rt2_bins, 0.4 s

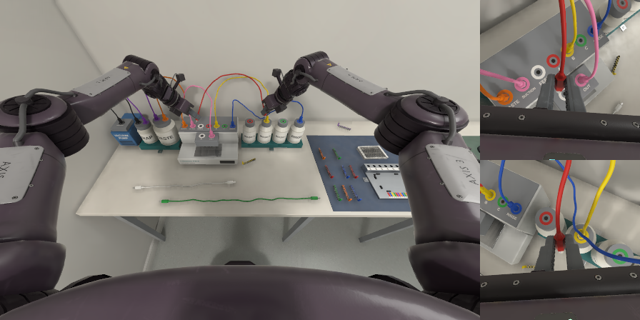R 750 -115 235, 43 35 -84, 54 -84 -7, 14. L 736 199 220, 30 -46 -83, -68 -72 15, 14. Base. Head 0 52. Camera 135 0 674, 61 0 -79, 0 -100 0

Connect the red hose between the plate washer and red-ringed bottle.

0 142 158 124 145 83 94 238 146 112 117 108 79 153 238 128 128 128 128 128
